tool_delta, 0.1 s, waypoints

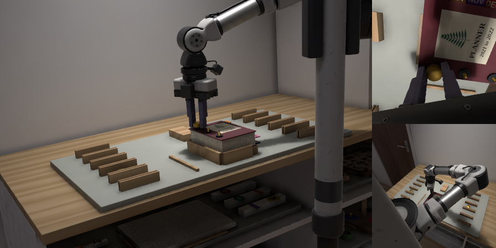R 6 320 1211, -1 100 1, 81 1 -59, 24. Base. Camera 418, -2 26 97, 100 8 0

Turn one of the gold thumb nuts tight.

R500501500500500508507 B500501500
